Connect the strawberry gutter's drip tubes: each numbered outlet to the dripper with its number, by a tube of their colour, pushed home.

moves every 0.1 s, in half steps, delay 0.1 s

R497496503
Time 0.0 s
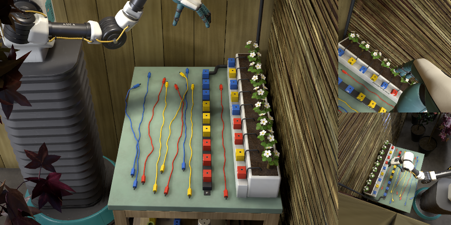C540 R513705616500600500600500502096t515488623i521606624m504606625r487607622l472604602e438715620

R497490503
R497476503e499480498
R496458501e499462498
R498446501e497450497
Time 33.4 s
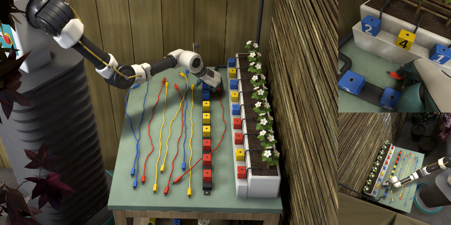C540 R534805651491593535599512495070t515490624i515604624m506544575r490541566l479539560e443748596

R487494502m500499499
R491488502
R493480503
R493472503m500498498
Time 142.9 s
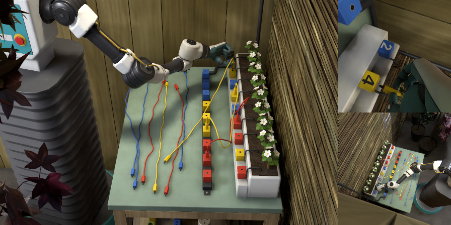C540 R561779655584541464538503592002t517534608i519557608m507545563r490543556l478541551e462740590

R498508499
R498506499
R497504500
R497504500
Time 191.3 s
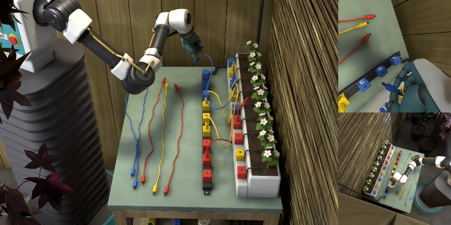C540 R524763643550579466498541591000t518537606i519559608m506545563r490543557l478542551e463735573

R550474535529544467500
R552480526528546466500
R550486521526546465500
R548498514522548464500
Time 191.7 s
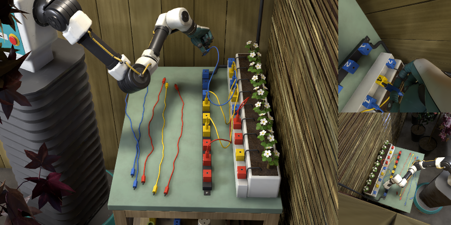C540 R534758649556575464534519592000t518537606i519559608m506545563r490543557l478542551e457742583

R543508512516548461500
R530526517509544458500
R515540530499536456500
R492558549490524457500
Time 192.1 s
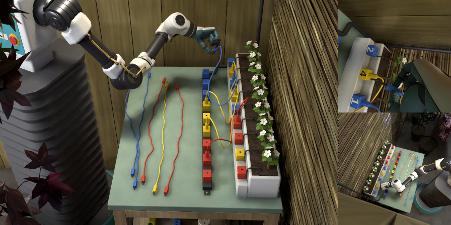C540 R542762652562562452563498578000t518537606i519559608m506545563r490543557l478542551e447750598

R474574567482512460500
R456586573477500468500
R449592569473490477500
R451580553475486487500
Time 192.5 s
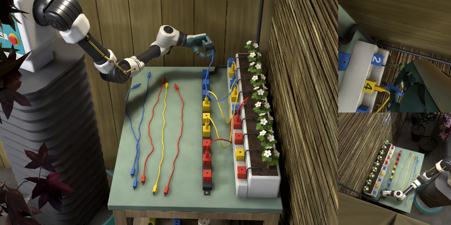C540 R535777666572540443564494576000t518537606i519559608m506545563r490543557l478542551e436752613

R464558533481488494500
R478532515490492498500
R490512504496496500500
hold
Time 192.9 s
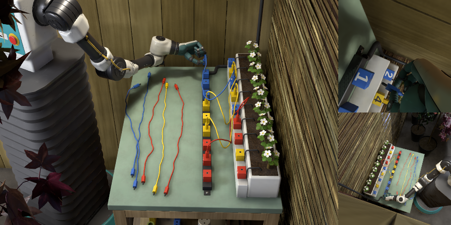C540 R530786671576533444559500580000t518537606i519559608m506545563r490543557l478542551e433753616

hold
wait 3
R500496496
R500498496
R500498496
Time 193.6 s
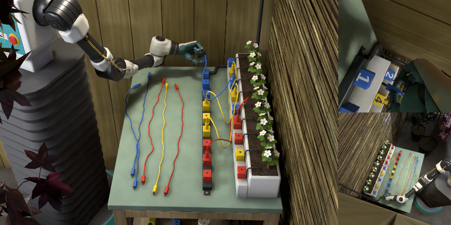C540 R531786670576533444559500581000t518537606i519559608m506545563r490543557l478542551e433753616

hold
hold
hold
R503498499497494501500
R508502497497486503500
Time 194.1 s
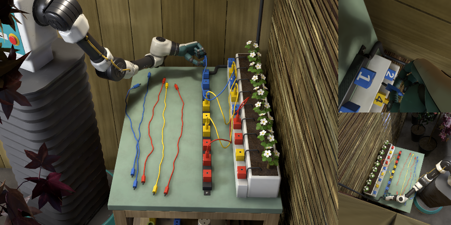C540 R531786670576533444559500581000t518537606i519559608m506545563r490543557l478542551e433753615

R511510494496482505500
R509516493496484505500
R506518496
R501518498499496502500
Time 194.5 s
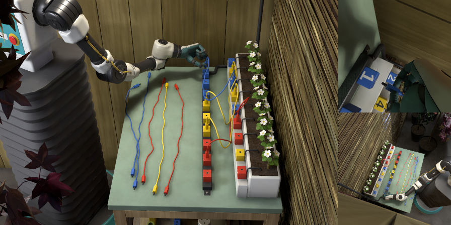C540 R533789669581534452550504586000t518537606i519559608m506545563r490543557l478542551e435753612

R498512499
R498506499
R498502499
hold
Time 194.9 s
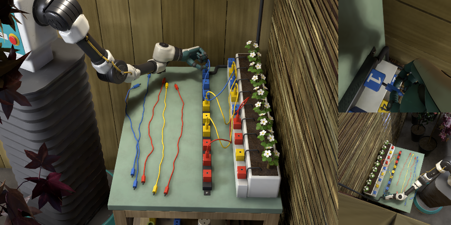C540 R534792669581534452549505587000t518537606i519559608m506545563r490543557l478542551e435753612

R493502501
R490504502
R490504502
hold
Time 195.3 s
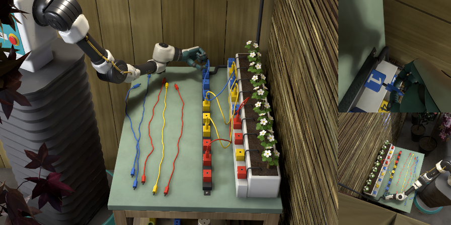C540 R533792669581534452549504587000t517537606i519559608m506545563r490543557l478542551e435753612

hold
R493502501
hold
R493502501500500500500
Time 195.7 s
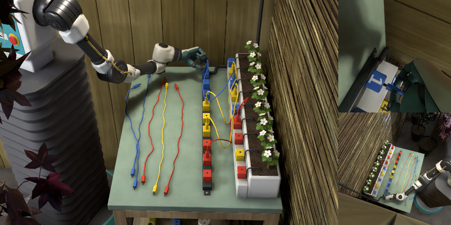C540 R533793669581534452549504587000t517537606i518559609m506545563r490543557l478542551e435753612

R493504501501500498500
R493506501500500496500t505521485i505479484r499501499
R493512501500500496500
R492518499501500494500
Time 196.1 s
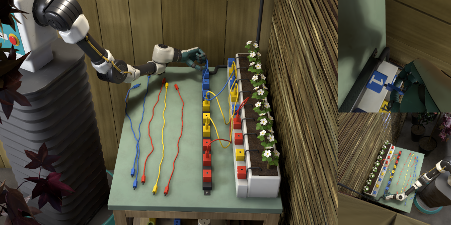C540 R533793669582532452550503587000t517537606i518559609m506545563r490543556l478542551e435753612

R492522499501500494500
R492524499499500493500
R494522499
R492518499
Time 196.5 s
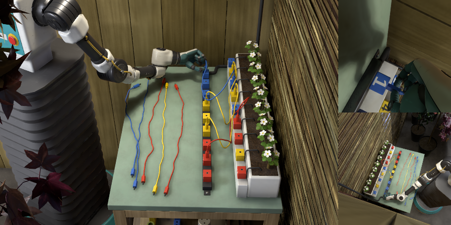C540 R533795670583527452550500587000t517537606i518559609m506545563r489543556l478542551e436753613

R492518499499500502500t504521486
hold
hold
hold
